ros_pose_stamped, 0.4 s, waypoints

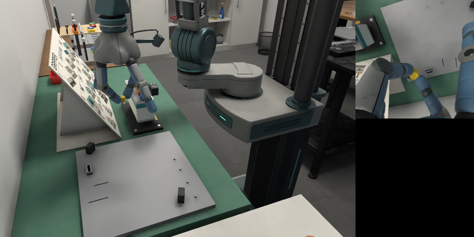R 488 114 1050, 1 0 -100, 87 49 1, 11, tips 0 -16 156, 106 0 152, 0 14 157, -98 0 155. Base. Camera 576 738 1359, -30 -79 -53, -93 36 -1
pose: {position: {x: 0.4876, y: 0.1140, z: 1.0500}, orientation: {x: 0.506, y: 0.863, z: 0.003, w: 0.005}}
gripper: {position: 0.0110}
thumb: {thumb_x: 0.0000, thumb_y: -0.0159, thumb_z: 0.1565}
index: {index_x: 0.1056, index_y: 0.0000, index_z: 0.1523}
middle: {middle_x: 0.0000, middle_y: 0.0141, middle_z: 0.1566}
ring: {ring_x: -0.0983, ring_y: 0.0000, ring_z: 0.1553}
base: {forward: 0.0000, left: 0.0000, turn_left: 0.000}

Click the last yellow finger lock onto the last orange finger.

pose: {position: {x: 0.4507, y: 0.0096, z: 1.0563}, orientation: {x: 0.540, y: 0.842, z: -0.001, w: 0.000}}
gripper: {position: 0.0000}
thumb: {thumb_x: 0.0000, thumb_y: -0.0095, thumb_z: 0.1536}
index: {index_x: 0.1009, index_y: 0.0000, index_z: 0.1541}
middle: {middle_x: 0.0000, middle_y: 0.0032, middle_z: 0.1512}
ring: {ring_x: -0.0982, ring_y: 0.0000, ring_z: 0.1551}
base: {forward: 0.0002, left: 0.0000, turn_left: -0.001}
